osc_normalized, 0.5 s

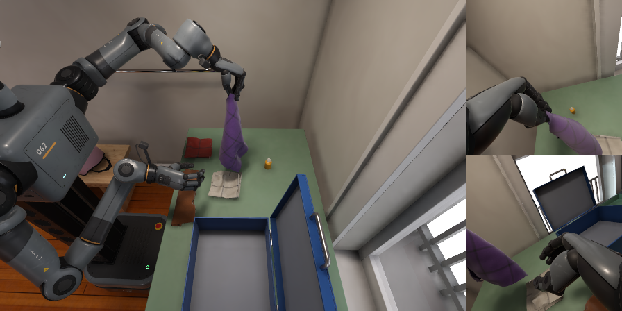R 498 29 186, 56 67 -48, 77 -64 1, 36, tips 17 20 123, 26 73 125, 6 73 124, -15 73 121. L 631 190 382, 6 -11 -99, -91 -42 -1, 0, tips 15 -39 124, 24 -50 125, 6 -46 124, -13 -48 121. Base. Camera 666 -450 825, -5 65 -76, 100 5 -2

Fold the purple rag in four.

[0.000, 0.000, 0.000, 0.000, 0.000, 0.000, 0.25, 0.000, 0.000, 0.000, 0.000, 0.000, 0.000, 0.000, 0.000, 0.000, 0.000, 0.000, 0.000, -0.020, 0.057, 0.008, 0.348, 0.147, -0.048, 1.00, 0.000, 0.000, 0.000, 0.000, 0.000, 0.000, 0.000, 0.000, 0.000, 0.000, 0.000, 0.000, 0.000, 0.000, 0.000]
